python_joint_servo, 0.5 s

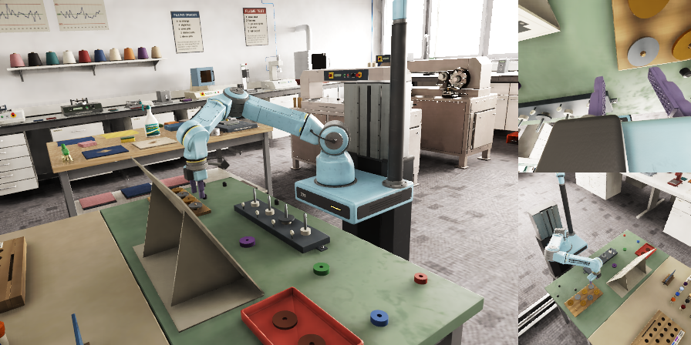R joints -134 -66 -103 95 -93 91 16, 600 -54 86, -1 0 -100, 0 -100 0, 56. Torso joints 525. Base. Camera 1000 1001 481, -49 -82 -29, -84 53 -8
arm.servo_j([-2.335, -1.153, -1.803, 1.662, -1.630, 1.586, 0.283])
arm.gripper.move(0.056)
torso.move(0.525)
base.move(0.000, 0.000, 0.000)

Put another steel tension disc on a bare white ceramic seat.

arm.servo_j([-2.333, -1.220, -1.896, 1.367, -1.637, 1.615, -0.025])
torso.move(0.526)
